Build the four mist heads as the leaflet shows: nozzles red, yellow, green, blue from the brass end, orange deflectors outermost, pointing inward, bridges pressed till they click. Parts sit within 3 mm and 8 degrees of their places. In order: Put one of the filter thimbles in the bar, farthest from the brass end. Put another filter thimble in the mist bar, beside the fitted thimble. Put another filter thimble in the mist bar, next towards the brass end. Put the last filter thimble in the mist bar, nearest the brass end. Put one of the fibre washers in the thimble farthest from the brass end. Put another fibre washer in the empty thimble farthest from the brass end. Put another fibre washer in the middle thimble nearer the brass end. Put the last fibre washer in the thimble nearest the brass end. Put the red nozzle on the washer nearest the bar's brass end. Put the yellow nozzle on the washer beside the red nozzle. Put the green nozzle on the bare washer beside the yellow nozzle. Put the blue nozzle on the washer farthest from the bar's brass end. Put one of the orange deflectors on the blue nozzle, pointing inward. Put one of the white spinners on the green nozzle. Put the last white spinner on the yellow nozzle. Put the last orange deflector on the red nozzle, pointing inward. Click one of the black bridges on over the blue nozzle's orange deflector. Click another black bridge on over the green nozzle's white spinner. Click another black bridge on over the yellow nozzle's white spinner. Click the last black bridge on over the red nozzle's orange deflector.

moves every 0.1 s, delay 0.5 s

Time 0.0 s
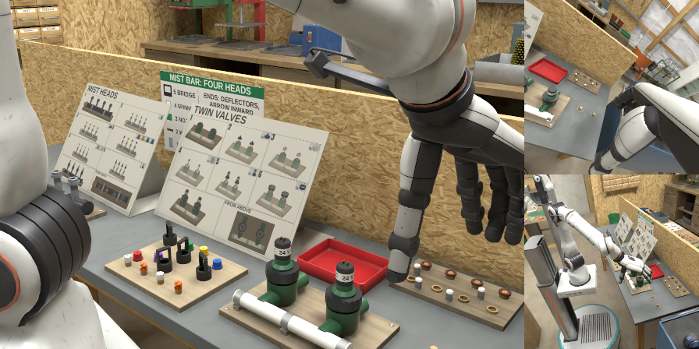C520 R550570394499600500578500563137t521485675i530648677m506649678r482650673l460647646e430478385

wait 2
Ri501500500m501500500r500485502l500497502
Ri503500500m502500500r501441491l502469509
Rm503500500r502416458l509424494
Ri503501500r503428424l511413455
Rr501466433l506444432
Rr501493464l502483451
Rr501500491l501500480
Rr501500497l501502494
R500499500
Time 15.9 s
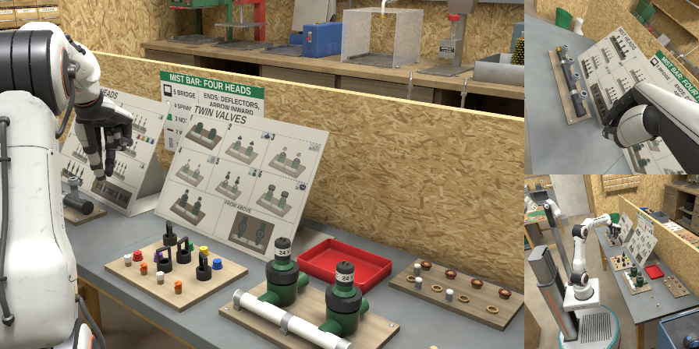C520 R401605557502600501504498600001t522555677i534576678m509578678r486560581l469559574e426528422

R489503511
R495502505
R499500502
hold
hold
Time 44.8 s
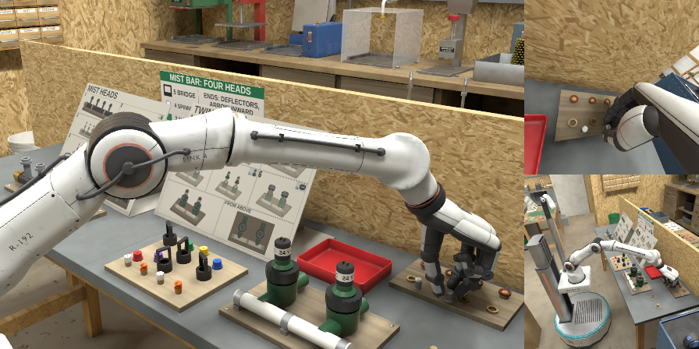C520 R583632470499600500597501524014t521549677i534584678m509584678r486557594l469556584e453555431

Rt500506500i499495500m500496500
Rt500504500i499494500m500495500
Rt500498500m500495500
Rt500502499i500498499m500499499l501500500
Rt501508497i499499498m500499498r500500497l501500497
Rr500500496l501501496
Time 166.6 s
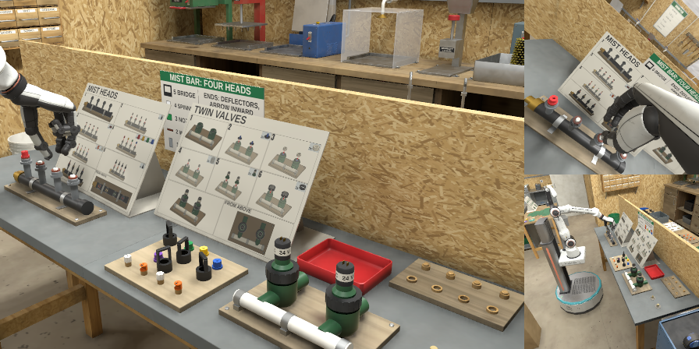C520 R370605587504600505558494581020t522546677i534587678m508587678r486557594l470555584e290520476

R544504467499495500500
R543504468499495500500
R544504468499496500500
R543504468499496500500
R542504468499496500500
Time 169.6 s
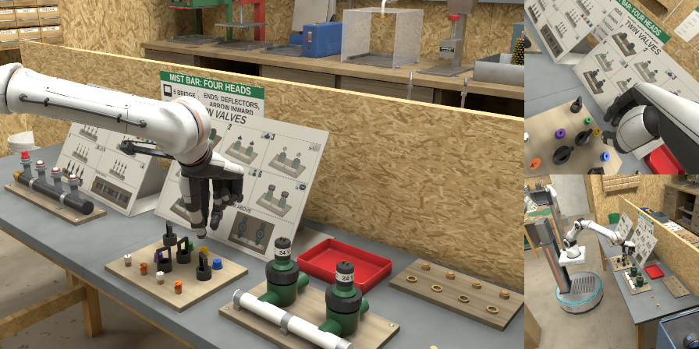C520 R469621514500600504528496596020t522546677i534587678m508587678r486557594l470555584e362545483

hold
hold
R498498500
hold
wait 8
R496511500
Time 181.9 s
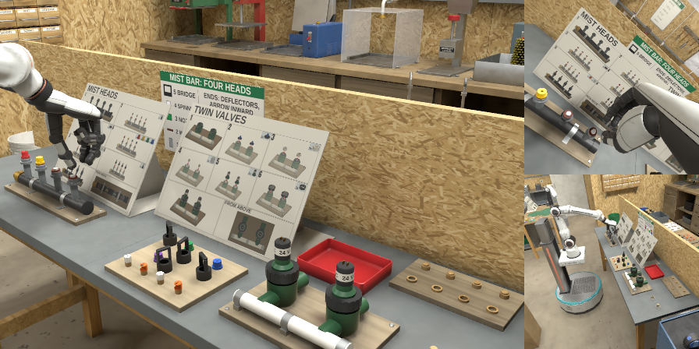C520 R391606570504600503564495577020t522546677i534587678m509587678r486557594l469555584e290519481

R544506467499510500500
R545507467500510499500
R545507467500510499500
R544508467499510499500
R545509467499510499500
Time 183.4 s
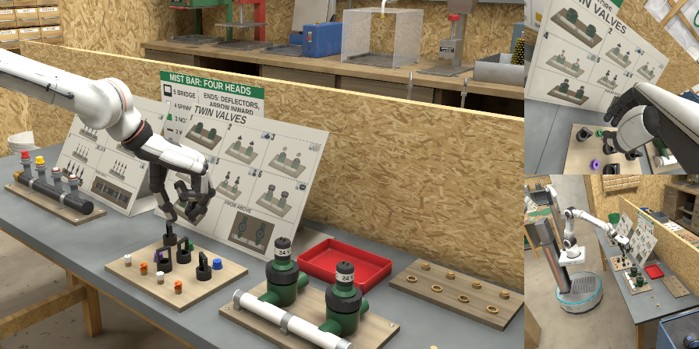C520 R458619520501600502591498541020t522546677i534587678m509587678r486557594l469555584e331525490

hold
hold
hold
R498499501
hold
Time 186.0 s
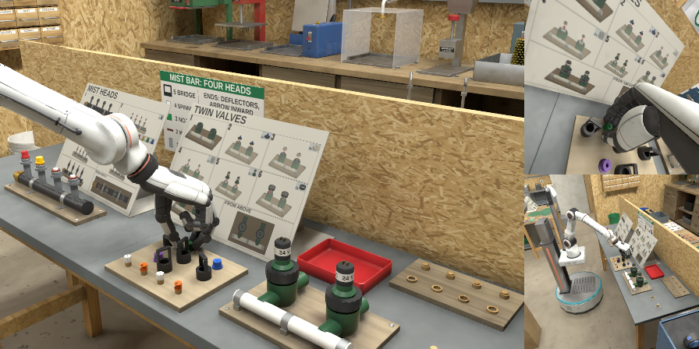C520 R458634521502600502591497541012t522550677i534583678m509583679r486557594l469555584e335527490

Rt500507498r500500496
Rt500505499r500500496l500501497
Rt499504499r500501496l500501497
R499498500
R499494500r500502499
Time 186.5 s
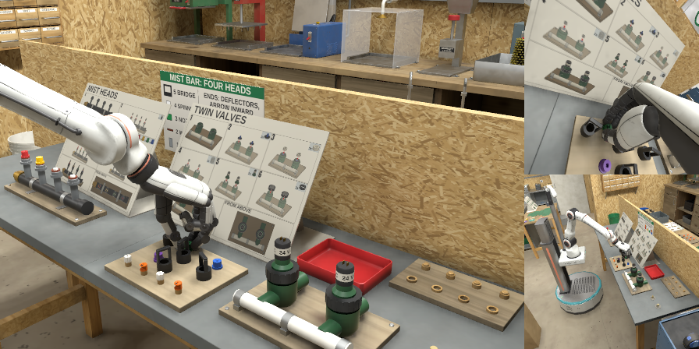C520 R458634521502600502591497541008t522552677i534580678m509581678r486557591l470556583e335527490

R499488500
R496475502
R491465505
R478463514500499500500
R466469522500497500500
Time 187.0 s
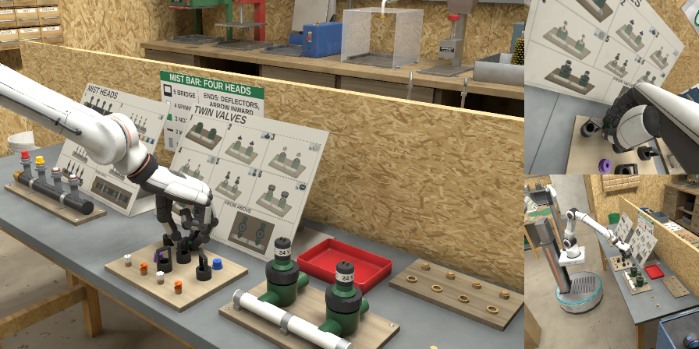C520 R458634521502600502591497541008t522552677i534581678m509582678r486558586l469558578e335527490

R459474528500495500500t500505498i499497499r500500499l501500499
R457481530500494500500m500496498r500500498
R454484532500494501500
R454487531500494501500l500500499
R454489531500494501500
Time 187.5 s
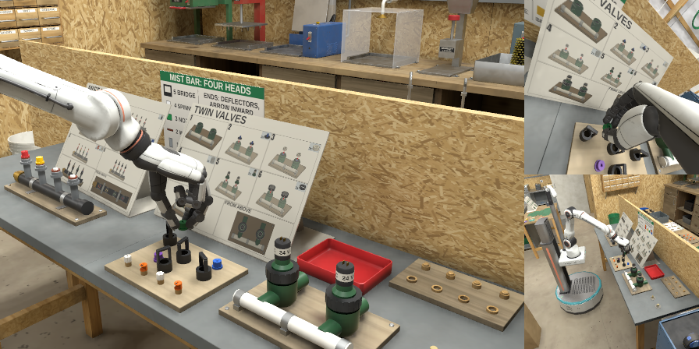C520 R451619525503600502591496542008t522552677i534581678m509582678r486559586l469558578e322522490

R454491531500494501500
R453493532500494501500
R454494532500494501500
R453495532500494501500
R452496532500494501500
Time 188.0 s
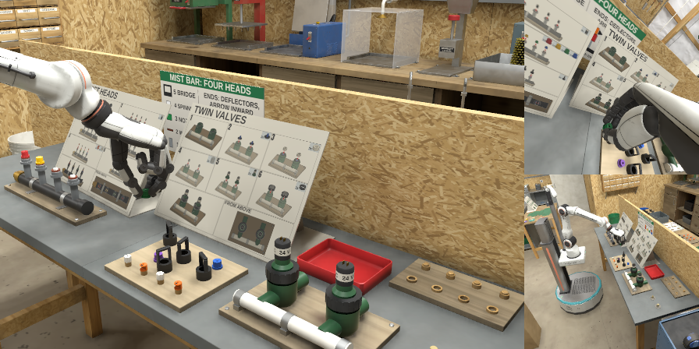C520 R428610542505600502586495551008t522552676i533581678m509581678r486559584l469558577e303519488

R453497532501494501500
R454498532501494501500
R453499533500494501500
R453500533500494501500
R455502531501495501500
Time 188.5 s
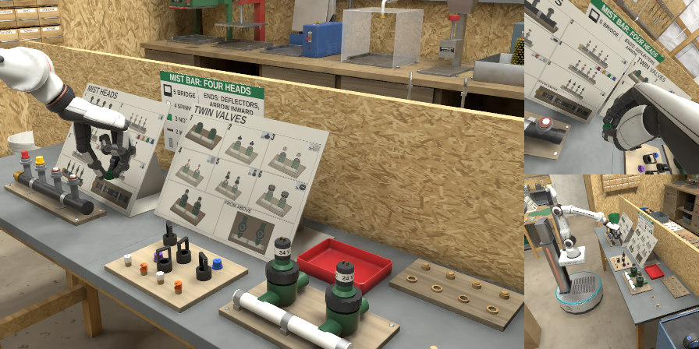C520 R404606559505600501580495559008t522552676i533581678m509581678r486559584l469558576e290519481

R458504528501496501500
R467505522
R476505517
R486505510
R493505504
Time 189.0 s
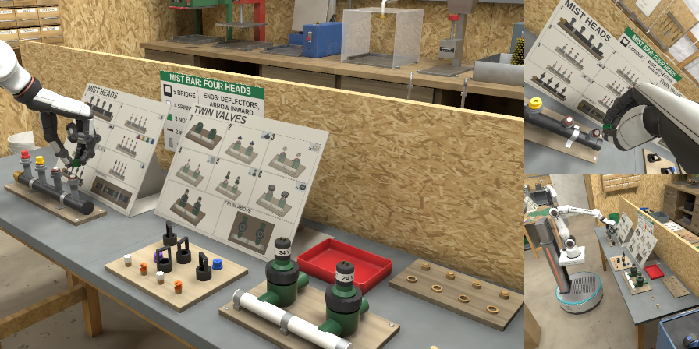C520 R379605577507600501574494567008t522552676i533581678m509581678r486559584l469558576e288520474

hold
R499500500t499504499i500498500m499497499
Rr500500501l501500501
hold
hold
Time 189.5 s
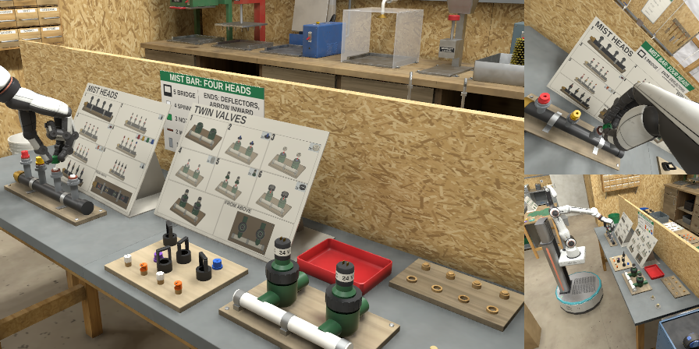C520 R365608587506600502572494569008t522552676i533581678m509581678r486559584l469558576e291520473

hold
R501500499
R502500498
hold
R500500499
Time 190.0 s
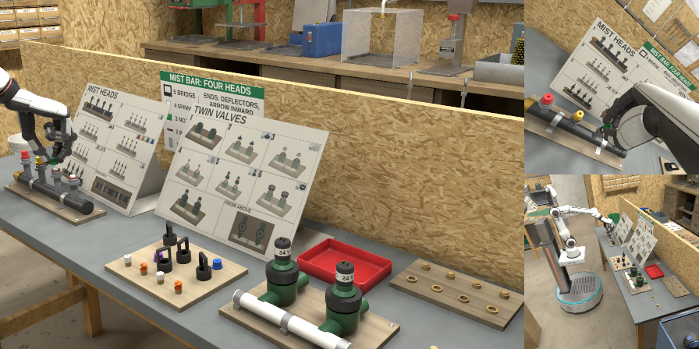C520 R365608587506600502572495569008t522552677i534580678m509581678r486559585l470558577e291520473

hold
hold
hold
hold
hold
R500504499501500500500
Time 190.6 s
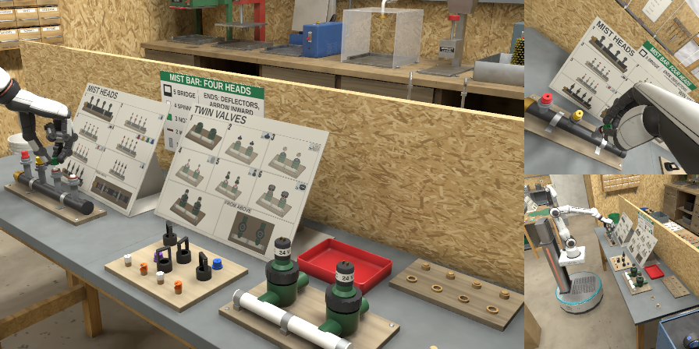C520 R365608587506600502572495569008t522552677i534580678m509581678r486559585l470558577e291520473

R501508499503500500500
R501508499
R500506499
R500504499
hold
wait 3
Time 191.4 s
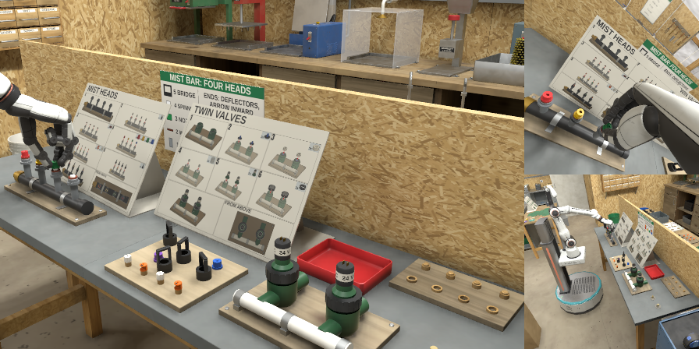C520 R365611587506600505572493569008t522552677i534580678m509581678r486559585l470558577e290520473

hold
hold
hold
hold
Rt500503499m500498499
Rt500501500i500499500m500499500
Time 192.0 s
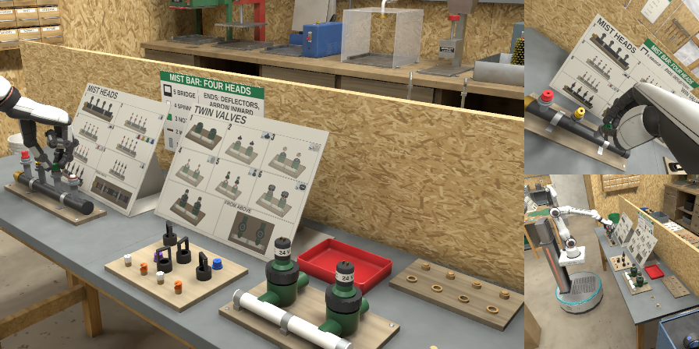C520 R365612587506600505572493569008t522552677i534580678m509581678r486559585l470558577e290520473

Rt500499500i500501500m500501500
Rt500498500i500502500m500502500
Rt500498500i500503500m500503500
Rt500497500i500503500m500503500
Rt500497500i500505500m500504500r500499502l500499502
Rr500500503
Rr500500503l500500504
Rr500500503l500500502
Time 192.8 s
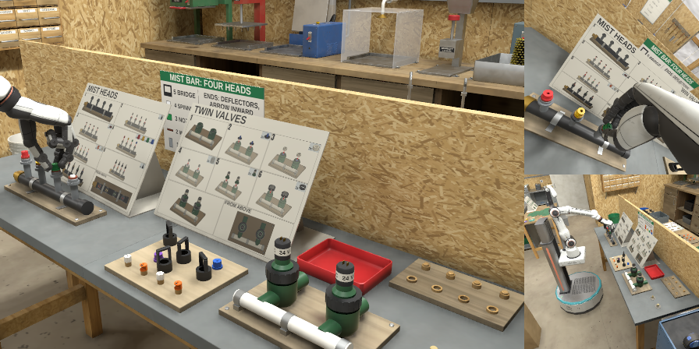C520 R365612587506600505572493569011t522550677i534582678m509582678r486559585l470558577e290520473

Rr500500503l500500502
Rr500500503l500500502
Ri500499500r500500503l500500502
Rl501500502
Rr500499502l501499501
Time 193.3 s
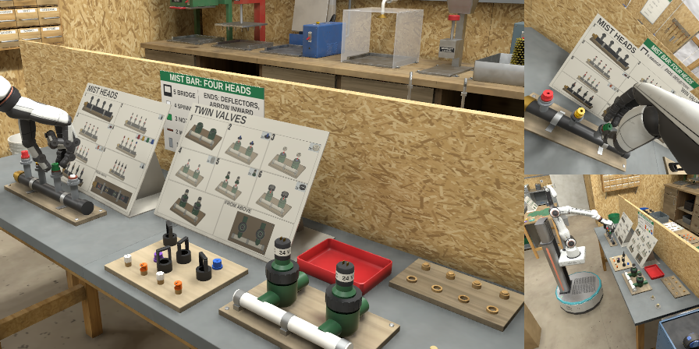C520 R365612587506600505572493569019t521547677i534587678m509587678r486558588l469557580e290520473

R500497500l501499501
R500489500l500499501
R504483496
R518484485
R532489475500502500500
R540493469500504500500
R542497467500505500500
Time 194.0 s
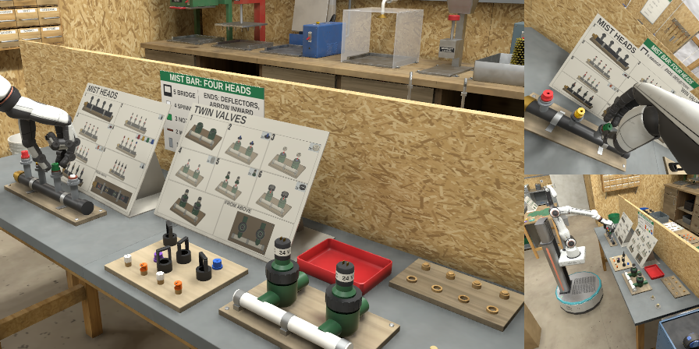C520 R365611587506600505572493569019t521547677i534586678m509587678r486557593l470556584e290520472

R542499467499507500500
R543500467499508500500
R543501467499508500500
R542502467499508500500
R543502466499509499500
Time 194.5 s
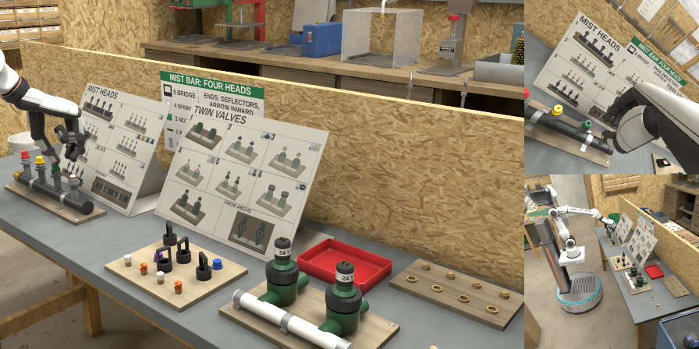C520 R379605576505600505574493566019t521547677i534586678m509587678r486557594l469555584e286521474

R542503466499509499500
R543504466499509500500
R542504467499508500500
R543504467499508499500
R542504467499508499500
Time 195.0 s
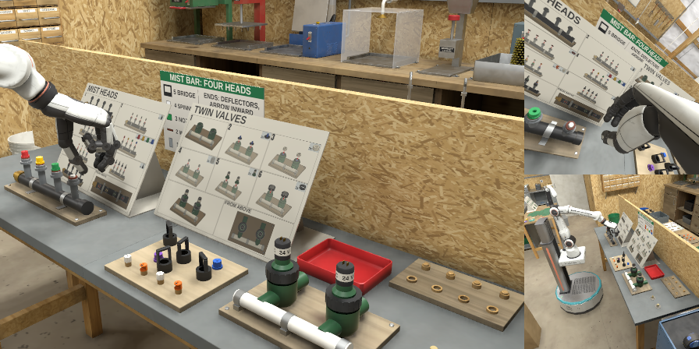C520 R402605558504600504583494556019t521547677i534586678m509587678r486557594l469555584e290520481

R542505467499509499500
R542505467499509499500
R542506467499509499500
R541506468499508500500
R541507468499508500500
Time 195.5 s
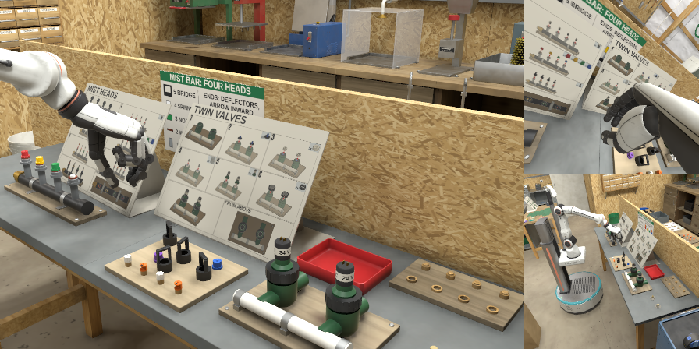C520 R423607542503600504590495544019t521547677i534586678m509587678r486557594l469555584e299519486

R542508467499508499500
R541509468499508499500
R540510469499507499500
R538512470499505499500
R533513474499503498500
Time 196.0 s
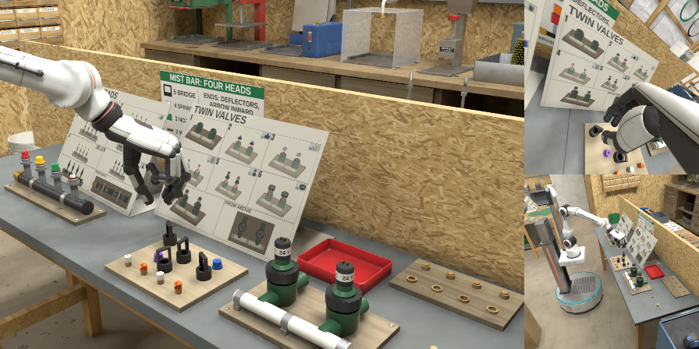C520 R448610522502600503596497528019t521547677i534586678m509587678r486557594l469555584e319521489

R524513481499502498500
R515512488
R507508494
R502505498
hold
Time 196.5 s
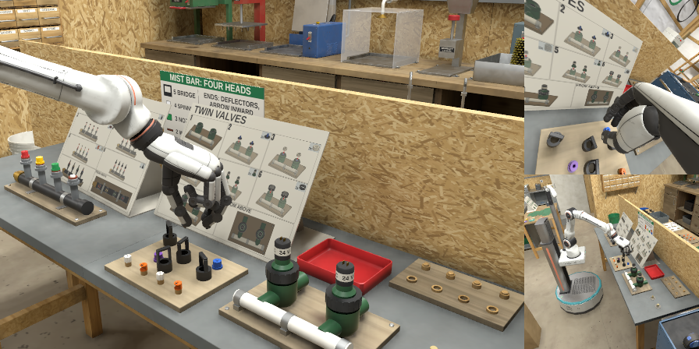C520 R469616505501600502599498517019t521547677i534586678m509587678r486557594l469555584e338528488

R499500501
hold
hold
hold
hold
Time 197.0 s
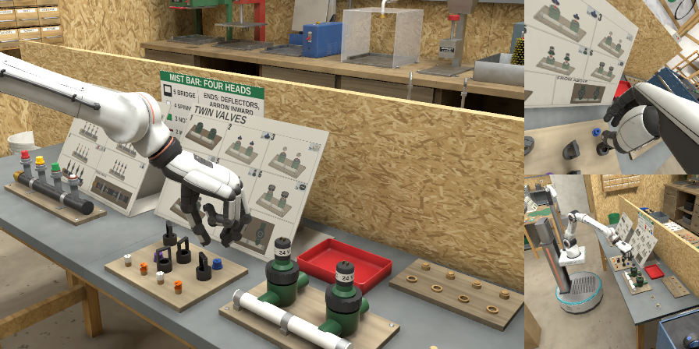C520 R475621500502600501599497516019t521547677i534586678m509587678r486557594l469555584e342530487

R498499500
R498498501
R498498501
hold
hold
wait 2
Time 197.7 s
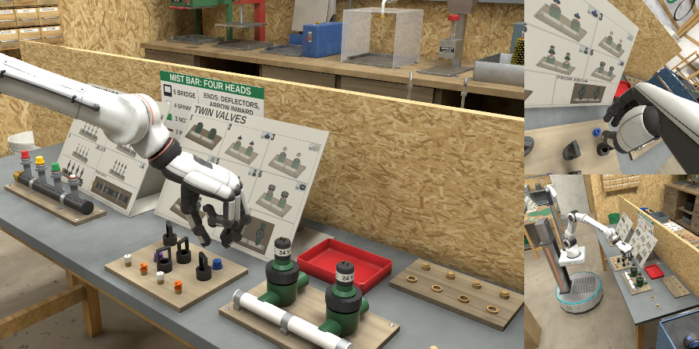C520 R475621500503600501599497516019t521547677i534586678m509587678r486557594l469555584e342530487

hold
R499511502
R498523504
R498527503
R499522501
R499515499
R499509500
R499502500
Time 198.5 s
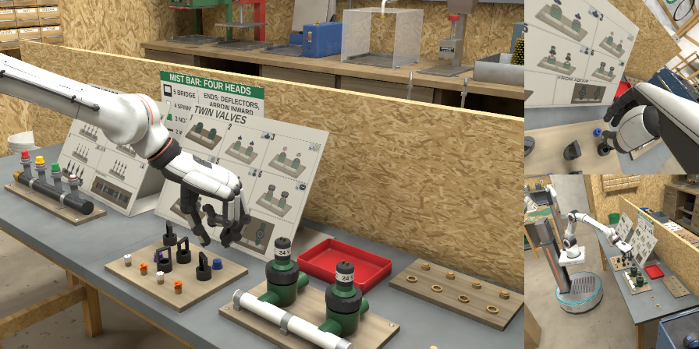C520 R475624501503600501599497516019t521547677i534586678m509587678r486557594l469555584e343531487

hold
R499499500
Rt500503500i500496500m500497500
Rt500505500i500494500m500495500
Ri500493500m500495500
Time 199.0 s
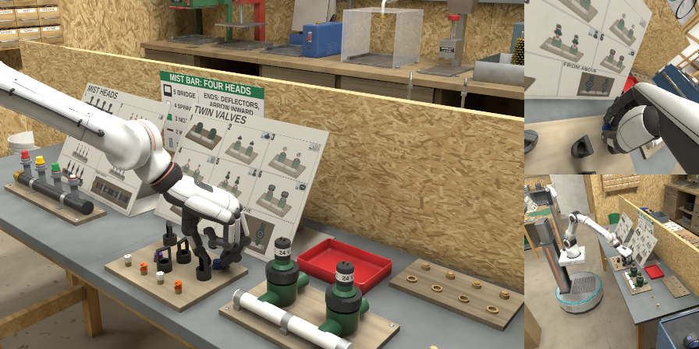C520 R475634501503600501599497516019t521547677i534586678m509587678r486557594l469555584e345532488

Rt500505500i500493500m500495500
Rt500502500i500493500m500494500
Ri499497499m500499499
Rt500506498i499497498m500498498r500500498l501500498
Ri499499498r500500496l501501496
hold
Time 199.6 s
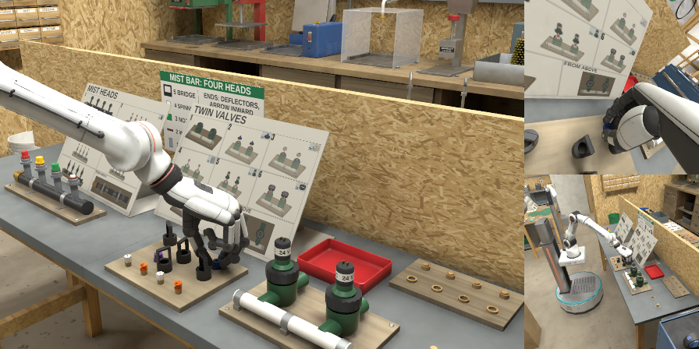C520 R475634501503600501599497516010t522551677i534580679m509582678r486557594l469555584e345532488

Ri499497499r500500496l501501496
Rr500500496l500501497
hold
Rr499501497l500501497
R499498500
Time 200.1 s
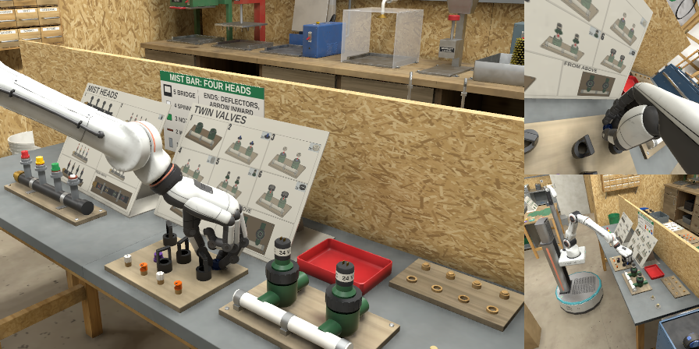C520 R475634501503600501599497516008t521552677i534578678m509582678r486557591l470556582e345532488

R499494500
R498488500r500502498
R496477501
R493468504
R481465514500499500500
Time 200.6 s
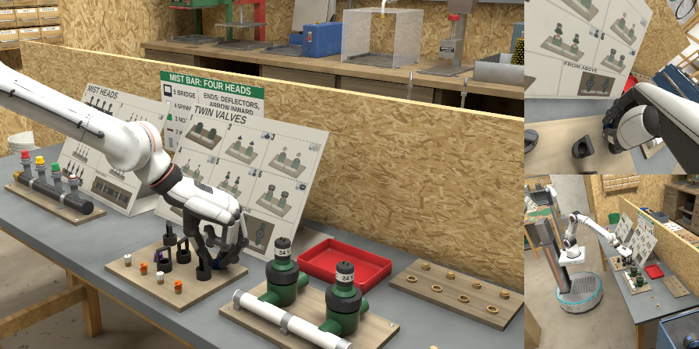C520 R475634501503600501599497516008t521552677i534579678m509582678r486558586l470558577e345532488

R470468522500497500500
R463474527500495500500
R459479530500494500500
R457484531500493501500
R457487531500493501500
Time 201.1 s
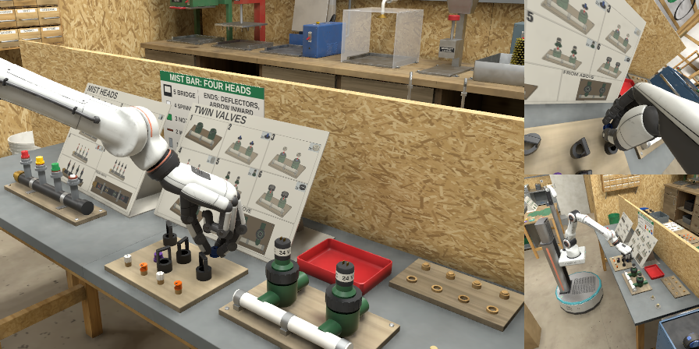C520 R473623503503600501599497516008t521552677i534579678m509582678r486559584l470558576e338528488

R457490532500493501500
R457491532500493501500
R456492533500493501500
R456493532500493501500
R456494533500493501500
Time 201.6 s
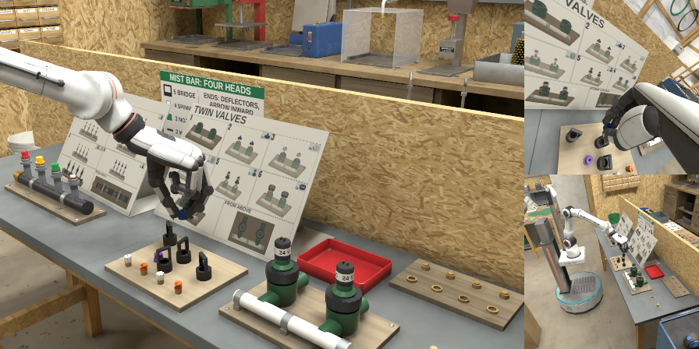C520 R452611519505600501597495525007t521552677i534579678m509582678r486559584l470558576e318521490

R457495532500493501500
R456497532500493501500
R455497533500493501500
R456498532501493501500
R456499532501493501500
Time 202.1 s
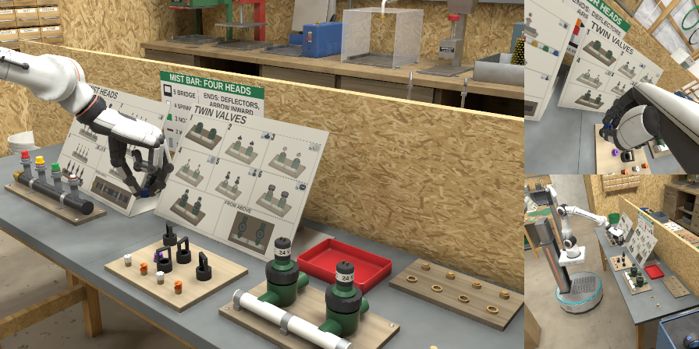C520 R429607536506600501593495537007t521552677i534579678m509582678r486559584l470558576e300519487

R456500533500494501500
R457501533500494501500
R459502531501495501500t502505498m500497498
R462503528501496501500
R470505522
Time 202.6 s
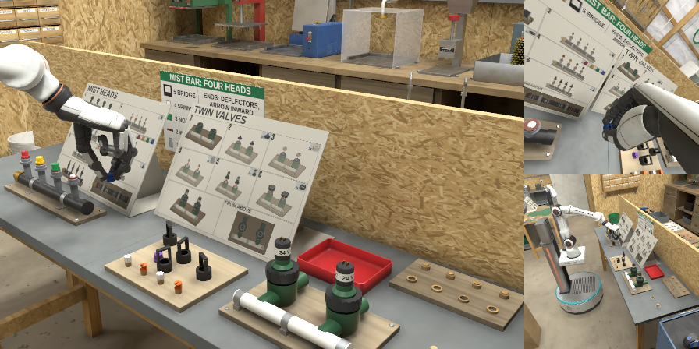C520 R406605554507600501587494548007t521552677i534579678m509582678r486559584l470558576e289520480

R479506516
R487505510
R494504504
hold
R499501500
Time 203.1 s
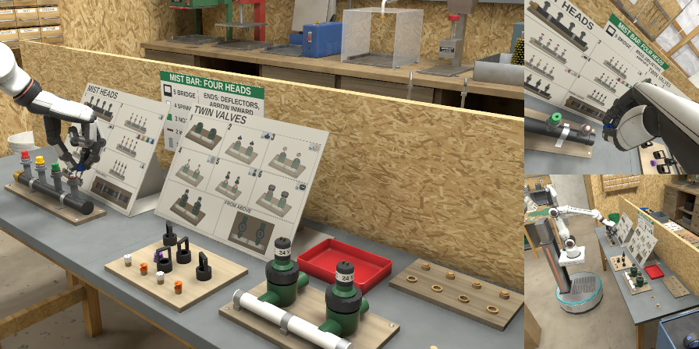C520 R385606571508600501583493555007t522552676i534579678m509581678r486559584l470558576e287521474

Rt500504499m500497499
hold
hold
hold
R501499499
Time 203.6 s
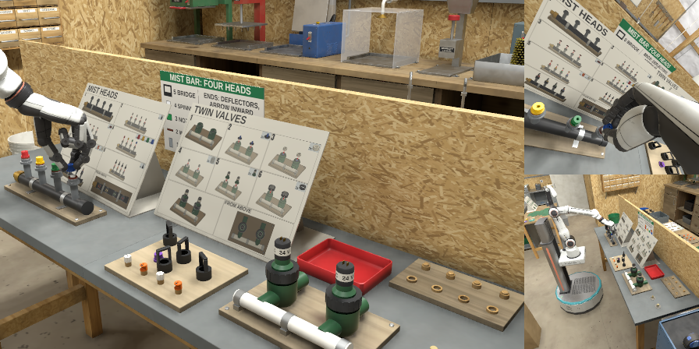C520 R380608574507600501583494556007t522552676i534579678m509581677r486559584l470558576e288521473

R502500499
hold
hold
R500499499
hold
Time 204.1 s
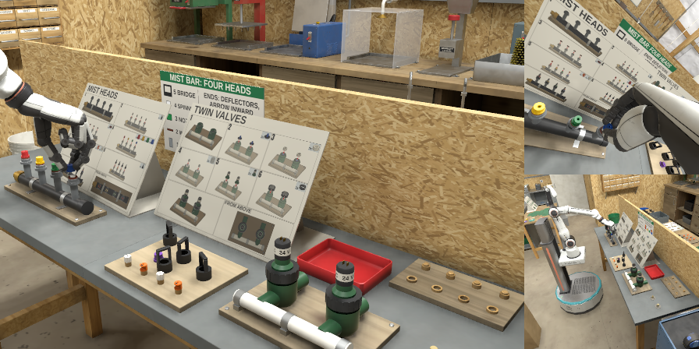C520 R380608574506600501583494556008t522551676i534578678m509581678r486559584l470558576e288521473

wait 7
R500504499501500500500
R500509499502500499500
R500509499
R500507499
hold
hold
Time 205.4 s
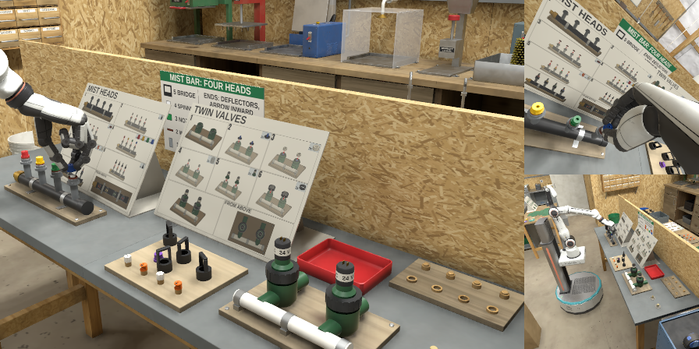C520 R380609574506600502583494556008t522551676i534578678m509581678r486559584l470558576e288520473

hold
Rt500504499i500498499m500498499
Rt500501500i500499500m500499500
Rt500499500i500501500m500501500
Rt500499500i500501500m500502500
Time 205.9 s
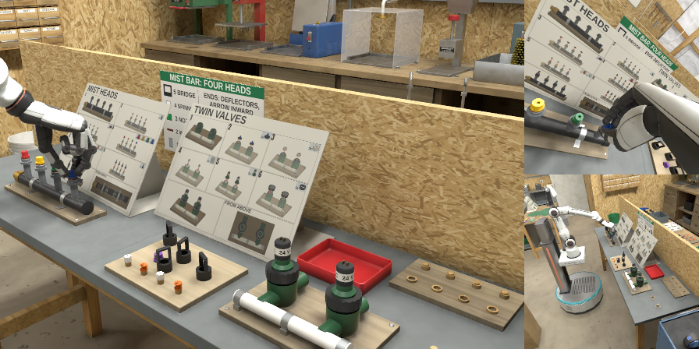C520 R380612574507600503583492556008t522551676i534578678m509581678r486559584l470558576e288520474

R500500500t500498500i500502500m500502500
Rt500497500i500503500m500503500
Rt500496500i500504500m500504500
Rt500498500i500506500m500503500r500499503l500499502
Rr500497505l501497504
Rr500497505l501498504
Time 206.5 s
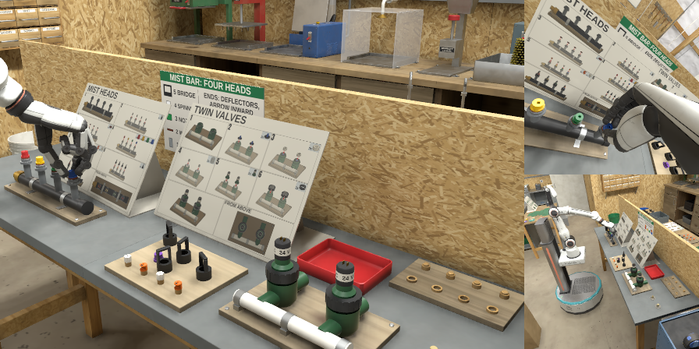C520 R380612574507600503583492556011t522550676i534580678m509583678r486559584l470558576e288520474

Rr500498504l501498504
Rr500500503
Rr500500503l500500503
Rr500500503
Rr500500502l500501502
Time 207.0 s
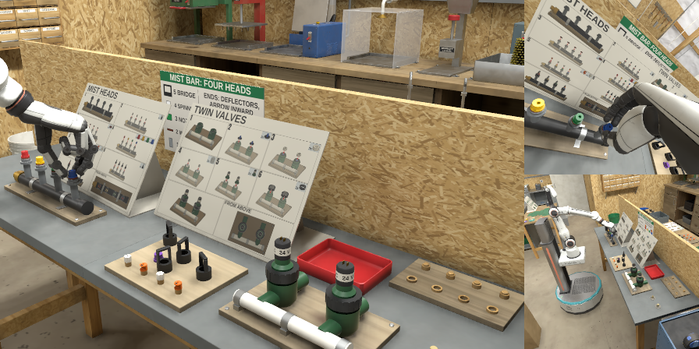C520 R380612574507600503583492556019t522547676i534587678m509587678r486557588l470555580e288520474

R500498499r500501502
R500490499
R502482497i499498499
R513482483500498500500t500503499i499496499m500498499r500500499l501500499
R524487469499495500500t500501500i500499500m500499500r499500500l501500501
R526493467500492500500t500503500i500499500r500500499l501500500
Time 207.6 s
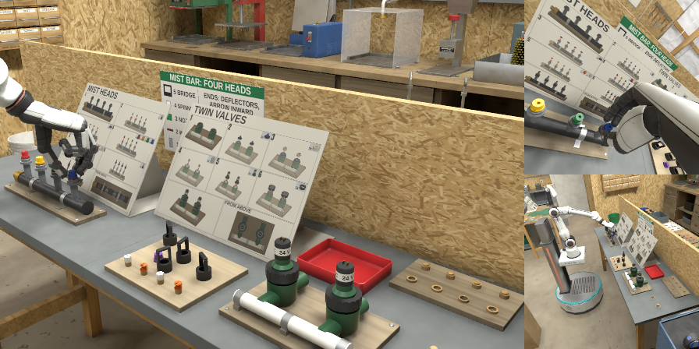C520 R380612574507600503583492556019t522547676i534587678m509587678r486556593l470555584e288520474

R522497472500490501500t500503500i500499500m500499500r500500496l500501497
R520499474499490500500t500499500i500501500m500499500r500500501l500500501
R520500475499489500500i500501500r500500501l500500501
R520502474499488500500
R521502474499488500500
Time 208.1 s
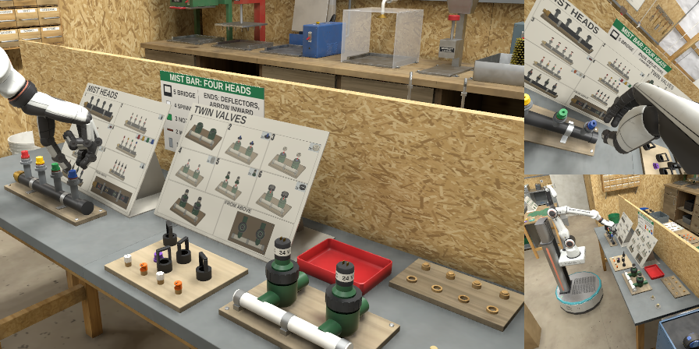C520 R388605564507600504579493561016t522548676i534584678m509586678r486557594l470556584e283521474

R522501472499486500500
R525502468498484500500
R527503465498484501500m500501500
R528505464499483501500
R529506462499482501500
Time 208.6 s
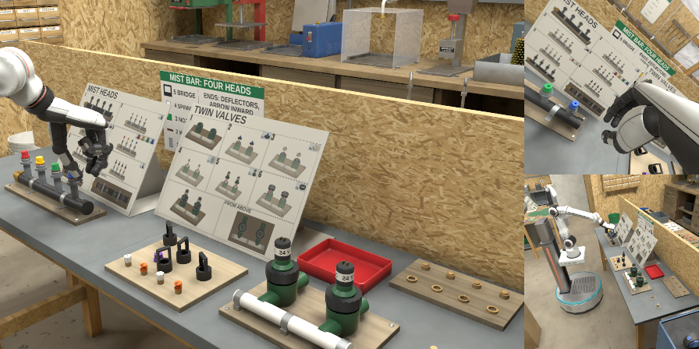C520 R398605551505600504564494577016t521547676i534585678m509585678r486557594l470556584e285520481

R529506462498481501500
R529507462497481502500
R529508462497482502500
R529510462498482502500
R529511462498481501500
